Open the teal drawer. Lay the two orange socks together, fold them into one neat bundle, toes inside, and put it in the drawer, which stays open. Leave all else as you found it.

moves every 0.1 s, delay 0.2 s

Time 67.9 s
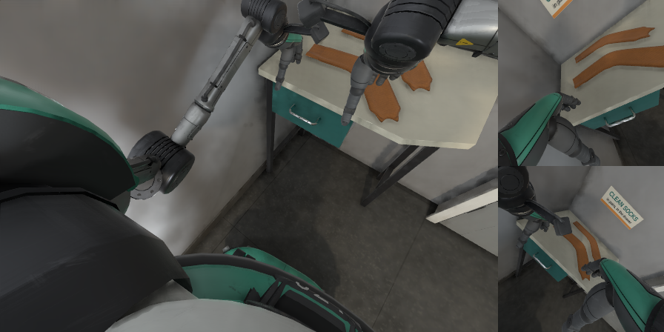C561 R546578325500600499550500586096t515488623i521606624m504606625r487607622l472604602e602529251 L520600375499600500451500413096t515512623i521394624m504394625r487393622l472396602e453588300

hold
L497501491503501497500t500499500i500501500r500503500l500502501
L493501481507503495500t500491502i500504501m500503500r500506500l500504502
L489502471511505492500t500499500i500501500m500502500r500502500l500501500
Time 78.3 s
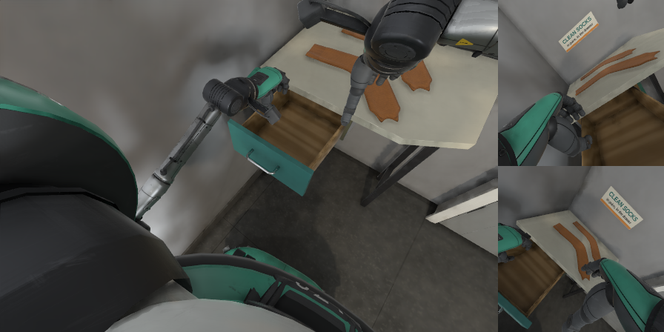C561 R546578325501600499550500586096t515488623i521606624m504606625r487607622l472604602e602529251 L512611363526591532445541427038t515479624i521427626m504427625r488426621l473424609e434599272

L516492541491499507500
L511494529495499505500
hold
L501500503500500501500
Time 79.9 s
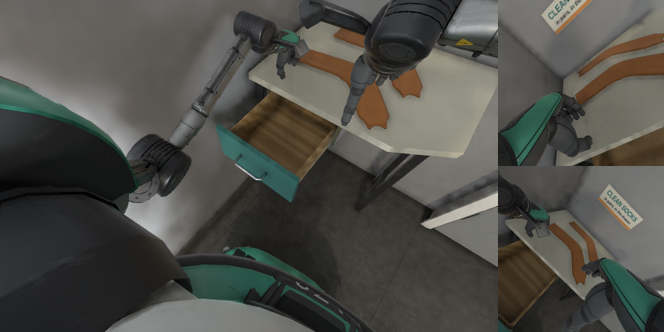C561 R546578325501600499550500586096t515488623i521606624m504606625r487607622l472604602e601529250 L521607388510598514443517420040t515481624i521426626m504426625r488425621l473423609e450589298

B539471507
L501500501 B541469507
B542468507
B543468508
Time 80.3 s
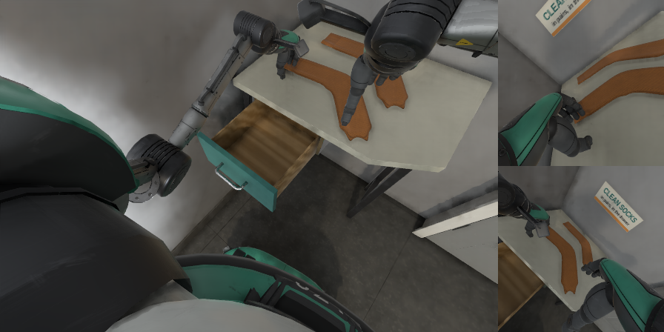C561 R546578325500600499550500586096t515488623i521606624m504606625r487607622l472604602e600529250 L521607388510599514443517420040t515481624i521426626m504426625r488425621l473423609e450589298

B542469508
B542469508
B541470507
B539472507
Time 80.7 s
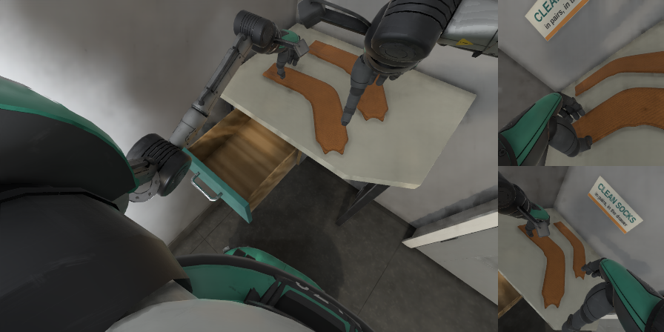C561 R546578325500600499550500586096t515488623i521606624m504606625r487607622l472604602e600529250 L521607388510599514443517420040t515481624i521426626m504426625r488425621l473423609e449589298

B535474507
B532476506
B528478505
B525482504
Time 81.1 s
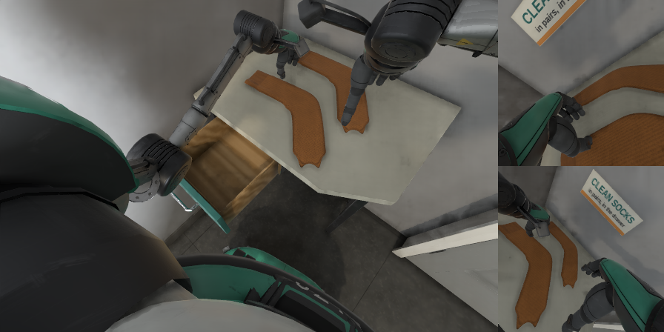C561 R546578325500600499550501586096t515488623i521606624m504606625r487607622l472604602e602529251 L521607388510599514443517420040t515481624i521426626m504426625r488425621l473423609e451589299

B520485504
B515489503
B510492502
hold
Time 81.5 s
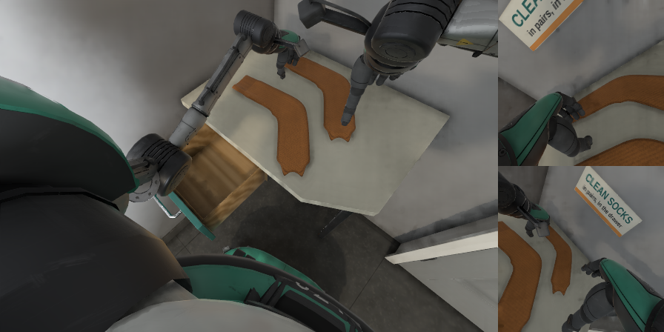C561 R546578325500600499550501586096t515488623i521606624m504606625r487607622l472604602e601529250 L521607388510599514443517420040t515481624i521426626m504426625r488425621l473423609e450589299

hold
hold
hold
hold
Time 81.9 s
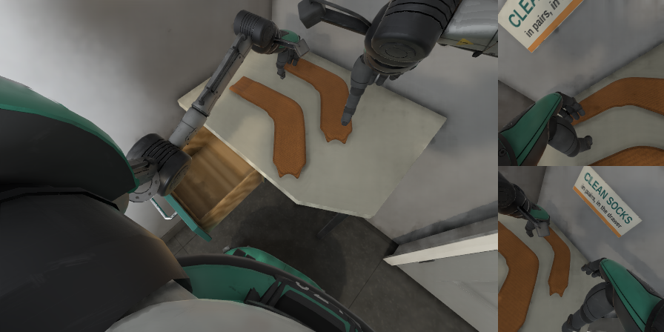C561 R546578325500600499550500586096t515488623i521606624m504606625r487607622l472604602e602529251 L521607388510599514443517420040t515481624i521426626m504426625r488425621l473423609e452589299

hold
R500507502500497500500t500504501i500496501m500496500r500496500l500497502 L500497505499500501500
R499514505500495500500t500508502m500498500r500494500l500496502 L500495510498500501500t500499500i500501500m500501500r500501500l500501500
R500523508500492500500t500501500i500497501m500498500r500499500l500499501 L500493516497499502500
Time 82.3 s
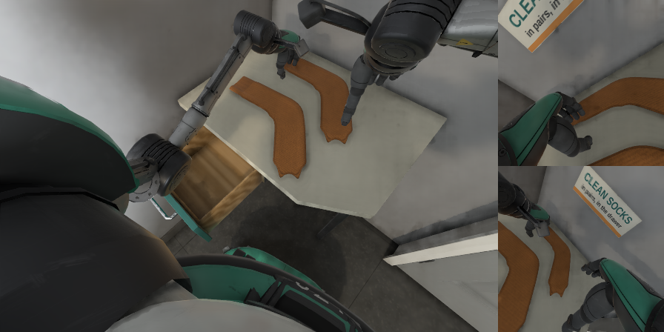C561 R546578325500600499550500587096t515488623i521605624m504606625r487607622l472604602e602529251 L521607388510599514443517420040t515481624i521426626m504426625r488425621l473423609e452589299

R500528509500490500500t500503500i500494500m500494500r500496500l500497502 L501494519497499502500
R500531510501489500500t500507500i500488500m500489500r500491500l500494503 L501496521497499503500
R500531510501490501500t500513500i500489499m500488500r500488500l501493503 L500500521496499503500t500499500i500501500r500501500l500501500
R500529509501490501500t500512500i500490500m500488500r500488500l501492503 L500503520496499503500m500501500
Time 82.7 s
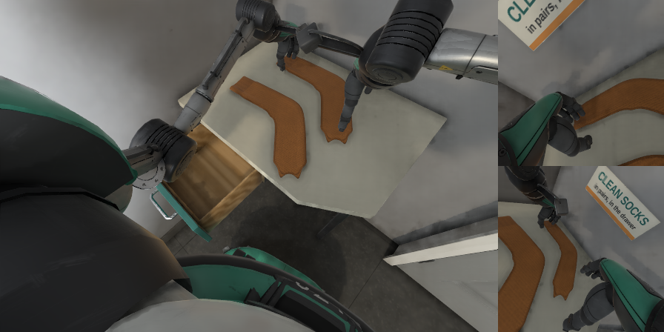C561 R546588329501600499539501592090t515494624i521597626m504600625r488601622l472600605e602532251 L521604394507599510443512419038t515480624i521427626m504427625r488426621l473424609e455585304

R500528509500490500500t500512500i500488500m500488500r500488500l500492503 L500506520497499503500r500501500
R500528509501489500500t500513500i500487500m500488500r500488500l500489502 L500508520497499502500
R500529509501489500500t500512500i500488500m500488500r500488500l500486501 L500509520497499502500i500501500r500501500l500501500
R500525508501491501500t500510500i500489500m500488500r500488500l500489500 L500508518497499502500t500499500m500501500
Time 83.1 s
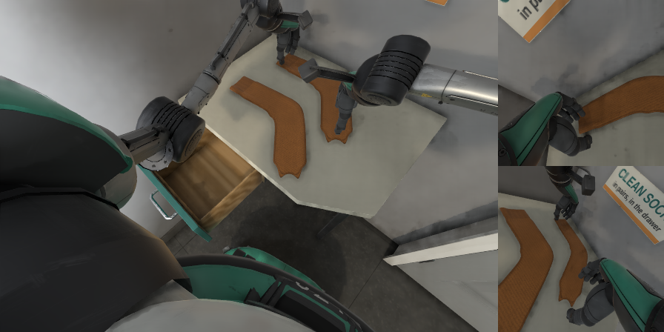C561 R546600333501600499526501597058t515510624i521581625m504584625r488584622l472589609e602538250 L521606402503600504444505417037t515479624i521427626m504427625r488427621l473425609e461578311

R499519506500493501500t500509500i500495500m500495500r500495500l500490499 L500506514498500502500
R500510504t500502500i500496500m500495500r500495500l500497500
Rt500503500m500496500r500497500l500496500 L499501502
Rt500504499i500497499m500498499r500497500
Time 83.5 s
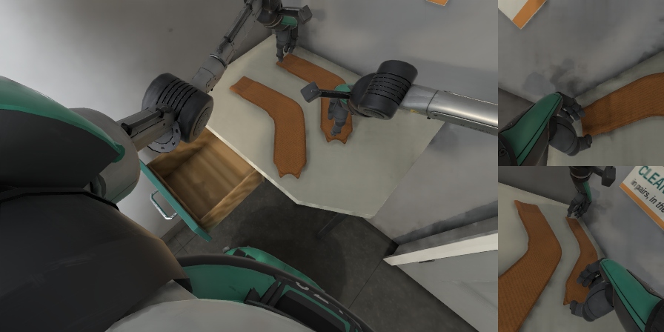C561 R546609335500600500514501599034t515521625i521570625m504572625r488572622l472575609e601542250 L521609408500600500444500417035t515478624i521428626m504428625r488428621l472426609e466570316

Rt501514497i500492498m500497499
Rt500501500i500499500m500499500
R503505502t500504499i500498500m500498500 L504505502500499500500
R510515505500499500500t499494501i500504501m500501500 L511514504500498500500
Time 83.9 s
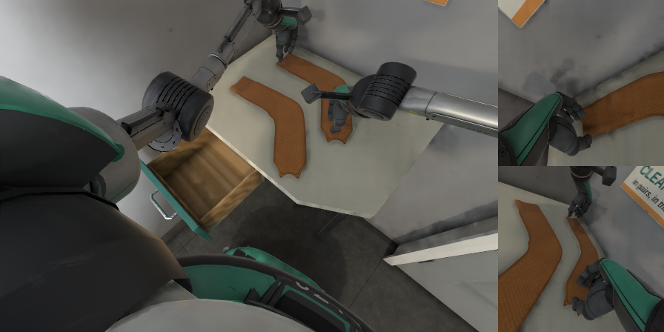C561 R546610336500600500514500599020t516531623i521564624m504568625r488569622l472571609e601542250 L521610409500600500444500417035t515478624i521428626m504428625r488428621l472426609e466569316

R512521506 L514520505
R508520504 L510519503
R502513502m500500501 L503513501
R500506500i500501500 L500506499
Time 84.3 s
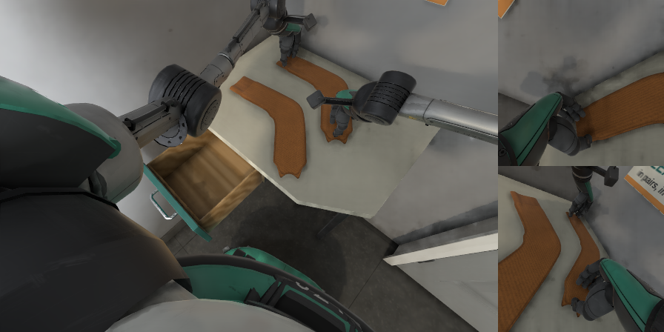C561 R550615338500600499513501599027t515526624i521567625m504568625r488569622l472571609e601544250 L525616410500600500445500416035t515478624i521428626m504428625r488428621l472426609e470567317

Li500499500
Lm500499500
Li500499500
hold
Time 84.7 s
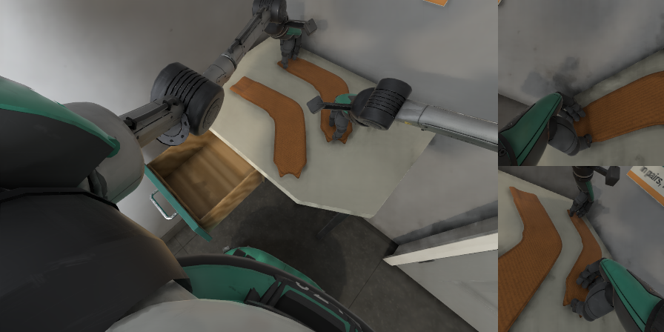C561 R550618338500600500513500599028t515525624i521568625m504568626r488569622l472571609e601546250 L526617411501600501445501416034t515478624i521429625m504429625r488428621l472426609e471566317

hold
R500502500m500500499
R500504500
Lt500501500m499499501
R500503500m500501500r500498500l500498500
Rt501505499i500498500m500499500r500495500l500494500 Lt501501500
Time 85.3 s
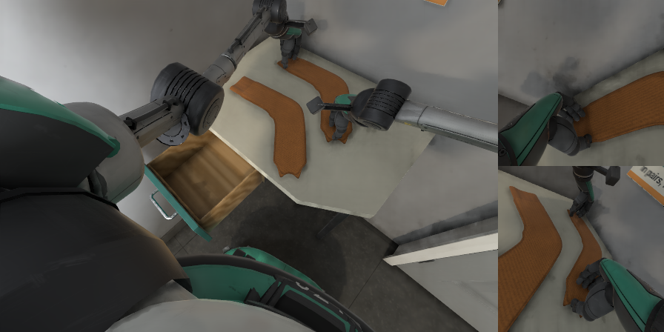C561 R550618338500600500513500599028t515525624i521568625m504568625r488569622l472571609e601546250 L526617411500600501446501416035t515478624i521428625m504428625r488428621l472426609e471566317

Rt501509498i500496499m500498500l500495500
Rt501511498i500495499
Rm500498500r500498500l500499500
Rt500502500r500498500l500498500 L499503500
R500501500t500501500i500498500m500498500r500498500 L499502500t500498500i500502500m501503500r500503500l500502500
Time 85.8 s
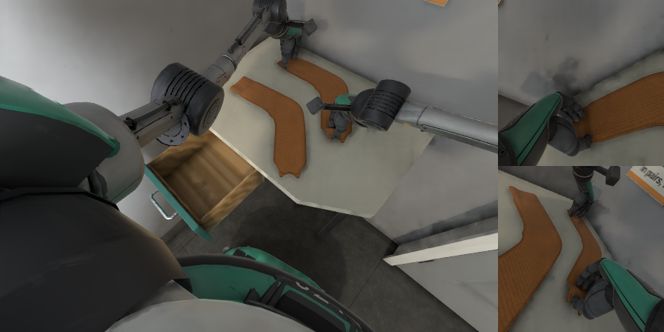C561 R550618338500600500513500599018t516533622i521565624m504567624r488564622l472566609e601546250 L526617411501600501445501416035t515478624i521428625m503429625r488428621l472426609e471566317

Rt500505499i500496500m500497500r500498500l500498500 Li500501500m501501500r500506500l500506500
Ri500496499r500498500l500498500 Lt500492499i500504500m500502500
Rt500505499i500496499m500497500r500498500l500498500 Lt501487497i500507499m500503499r500504500l500504500
Rr500498500l500498500 Lt501486497i500507498m500504499l500503500
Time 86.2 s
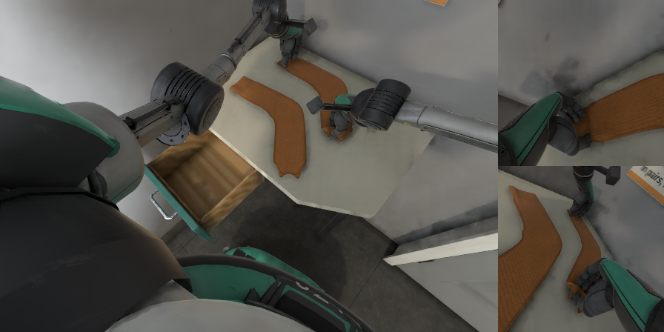C561 R550618338500600500513500599009t516538622i521561624m504564624r488562622l472564609e600546250 L526617411500600501445501416032t515477624i521430625m504430625r488432621l472430610e471566317

Rt500503499i500497500m500498500r500498500l500498500 Lt501490498i500506499m500504499r500503500l500503500
Rt500503499i500497500m500498500r500498500l501498500 Li500504499m500503500r500503500l500503500
Rr500498500 Lt500497500i500503500m500503500r500503500l500503500
Ri500498499m500498500r500498500l500498500 Lt500497500i500503500m500503500r500503500l500503500
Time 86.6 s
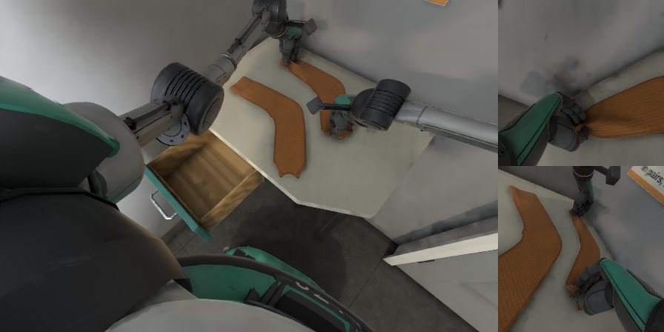C561 R550618338500600500513500599002t516542621i521558624m504561624r488559622l472561609e600546250 L526617411500600500445500416012t516462621i521437624m504434624r488436621l472434610e471566317

Rt500503499i500497499 Lt500497499i500503500m500503500r500503500l500503500
R500500500r500499500 L500500499t500497499i500503500m500503500r500503500l500503500
R500497500 L500497499t500497499i500503499m500503500r500503500l500503500
R500492499m500499500r500499500l500499500 L500493500
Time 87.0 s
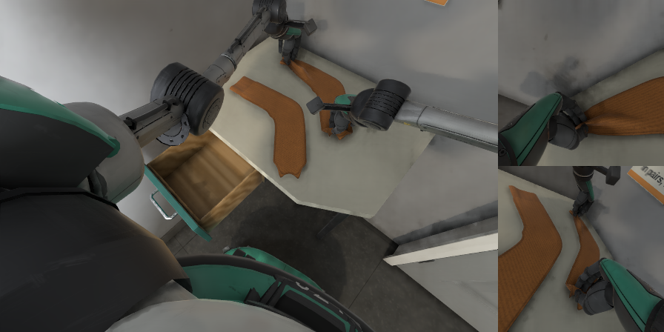C561 R550619338500600500513500599000t516543621i521557623m504559624r488557622l472559609e600546250 L525617411500600500445500416005t517459621i521441624m504438624r488440621l472438610e471566317

R500484500 L500486500t500497500i500503500m500502500r500502500
R500478500t501503499m500499500 L500479500l500501500
R500474500i499497499 L500476500m500502500l500501500
R499475499t500504499 L500478500t500496499i500504499m500503500r500502500l500503500
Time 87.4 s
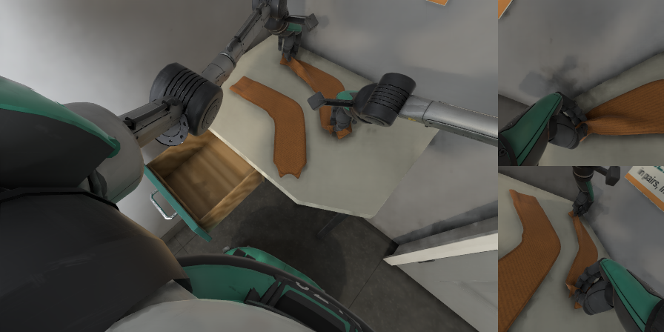C561 R550614338500600500513500599000t516543621i521557624m504558624r488556622l472558609e601545250 L525614410500600500446500416001t517458621i521442624m504441624r488442621l472440610e471566317

R500484500i500496499m500499500r500499500 L500486500t500495499r500503500
R500494500 Li499505499
Rt501504499l500499500 Lt500494498m500502499r500502500l501502500
Rm500499500 Li499506498m500503499r500502500
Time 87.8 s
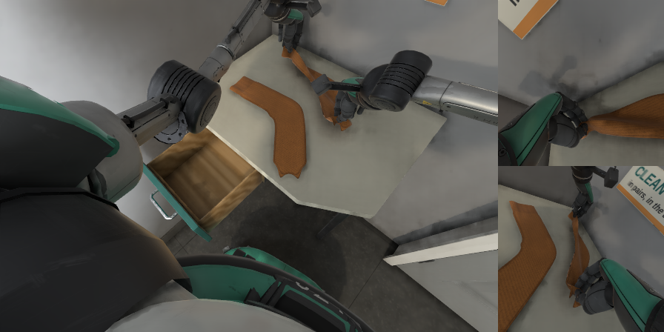C561 R550607338500600500513500599000t516543621i521557624m504558624r488555622l472558609e602541250 L525607411500600500446500416000t517457622i521442625m504443624r488445621l472443610e470565318

Li500506498l500502500
Ri499495499r500499500
Rt500505499m500498500l501499500 Lt500493498
Li500506498
Rt501506498i500494498r500499500l500498500 Li500507498
R496494497t501506498m500498499r500498500 L496493496m500502500r500501500
R491484493 L489483492t500493497l500501500
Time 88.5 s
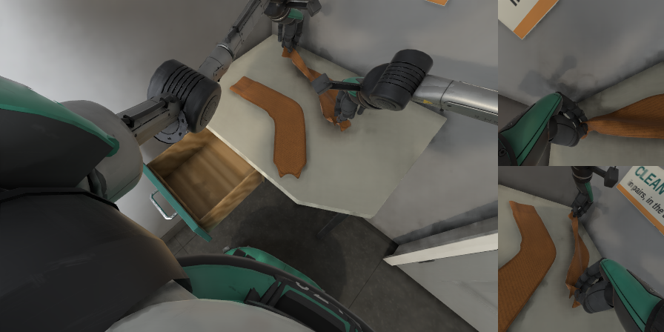C561 R550607338500600500513500599000t515543622i521557625m504557625r488554622l473556609e602541250 L525607411500600500446500416000t516457622i521443625m504445624r488447621l472445610e470565318

R484475486500499499500 L479476485500499500500
R479472479 L471473477500498500500t500492497i499508497m500502499r500501500
R476479473500497500500 L464480469499495500500
R475491470500496500500 L461491465499493500500
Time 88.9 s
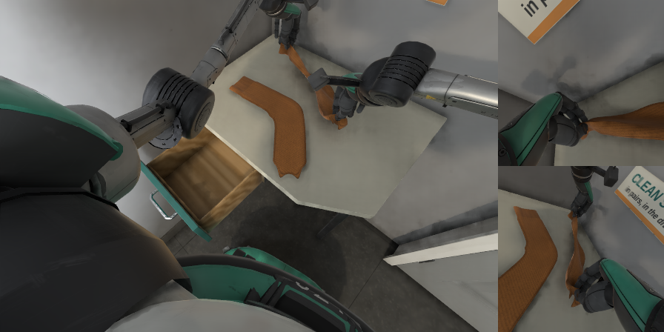C561 R547601335500600500512500599000t516543622i521557625m504556624r488552622l472555609e603538249 L521601408500600500446501416000t516457622i521443625m504446624r488448621l472446610e465569316

R474504472500496500500 L461504467499493501500
R472512477 L463513473
R471518481 L467519479
R471522485 L470522484498500500500
